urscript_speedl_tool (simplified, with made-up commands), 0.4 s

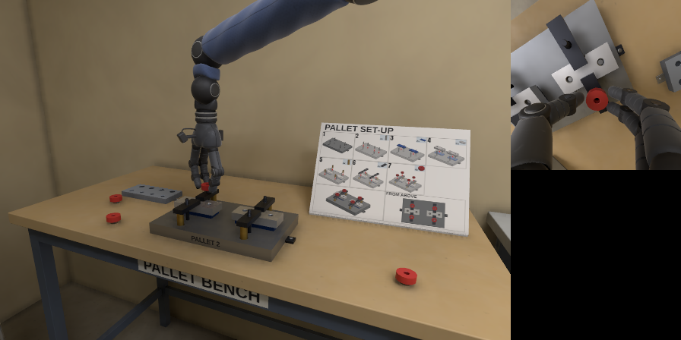R -135 275 864, -1 100 0, -57 0 82, 40, tips 0 -32 177, 15 30 178, -15 31 178. Base. Camera 1239, 0 26 97, 100 -1 0

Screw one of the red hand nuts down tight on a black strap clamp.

speedl(in_tool([-0.004, 0.000, 0.000, 0.00, -0.01, -1.82]), a=5)
rq_move(189)
set_thumb([0.000, 0.000, 0.000])
set_index([0.000, 0.000, 0.000])
set_middle([0.000, 0.000, 0.000])
set_base([0.000, 0.000, 0.000])
